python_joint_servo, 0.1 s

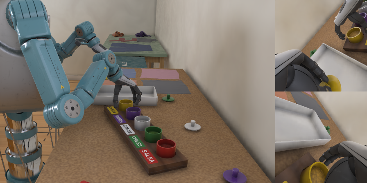R joints 13 27 -30 129 9 -88 34, 408 -165 52, 0 0 -100, 99 11 0, 80, tips 15 -1 124, 22 94 125, 4 94 126. L joints 38 24 -46 129 30 -93 27, 397 51 133, 0 -1 -100, -80 59 -1, 9, tips 15 -33 124, 21 -56 125, 4 -59 125. Torso joints 358. Base. Camera -26 -1120 458, 43 84 -32, 89 -45 3
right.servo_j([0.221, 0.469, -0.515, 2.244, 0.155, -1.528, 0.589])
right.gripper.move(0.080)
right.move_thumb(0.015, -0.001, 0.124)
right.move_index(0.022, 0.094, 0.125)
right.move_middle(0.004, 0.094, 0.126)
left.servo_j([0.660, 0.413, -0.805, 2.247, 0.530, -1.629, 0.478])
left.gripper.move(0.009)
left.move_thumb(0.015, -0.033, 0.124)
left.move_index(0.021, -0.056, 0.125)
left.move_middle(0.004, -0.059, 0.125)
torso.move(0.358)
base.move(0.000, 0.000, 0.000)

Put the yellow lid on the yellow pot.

right.servo_j([0.235, 0.467, -0.510, 2.261, 0.165, -1.558, 0.587])
right.move_index(0.021, 0.094, 0.125)
left.gripper.move(0.000)
left.move_thumb(0.016, -0.041, 0.122)
left.move_index(0.021, -0.053, 0.124)
left.move_middle(0.004, -0.055, 0.123)
